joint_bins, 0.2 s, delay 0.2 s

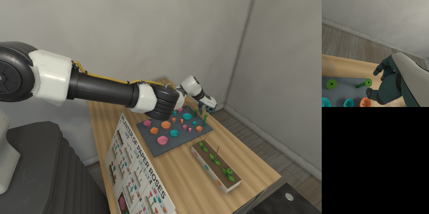R joints -11 61 54 31 -62 97, 174 -803 115, 0 0 -100, -37 -93 0, 20, tips 15 22 124, 15 71 125, 6 44 74, -10 40 66, -21 39 60. Torso joints 449. Base. Camera -344 -355 697, 73 -25 -63, -36 -93 -5

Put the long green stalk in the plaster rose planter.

147 117 108 114 135 118 53 128 128 128 128 128 128 128 128 128 128 128 128 128 128 128 128 128 128 128
